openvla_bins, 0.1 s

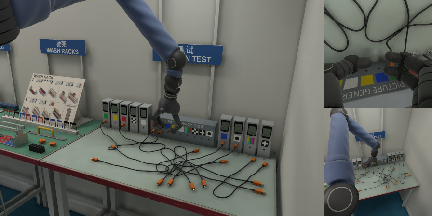R 16 107 1227, -13 87 47, -85 -35 40, 23, tips 0 -23 159, 15 22 160, -15 22 160. Base. Camera 543, 2 -95 -30

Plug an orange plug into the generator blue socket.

145 132 116 125 145 130 39 128 128 128 128 128 128 128 128 128 128 128 128
